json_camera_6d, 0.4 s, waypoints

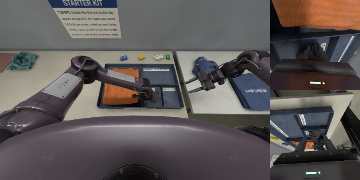R 358 -20 596, -58 38 72, 3 89 -45, 60. L 100 34 740, 15 1 99, 0 -100 1, 29. Base. Head 0 63. Camera 714, 0 -45 -89
{"right": {"position": [0.358, -0.020, 0.596], "rotation": [0.813, 0.242, 0.529, 0.027, 0.892, -0.450], "gripper": 0.060}, "left": {"position": [0.100, 0.034, 0.740], "rotation": [-0.988, 0.003, 0.153, -0.002, -1.000, 0.011], "gripper": 0.029}, "base": [0.000, 0.000, 0.000], "head": [-0.001, 1.100]}

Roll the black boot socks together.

{"right": {"position": [0.358, -0.020, 0.596], "rotation": [0.813, 0.242, 0.529, 0.027, 0.892, -0.450], "gripper": 0.060}, "left": {"position": [0.099, 0.035, 0.736], "rotation": [-0.988, 0.003, 0.153, -0.002, -1.000, 0.011], "gripper": 0.042}, "base": [0.000, 0.000, 0.000], "head": [0.001, 1.099]}
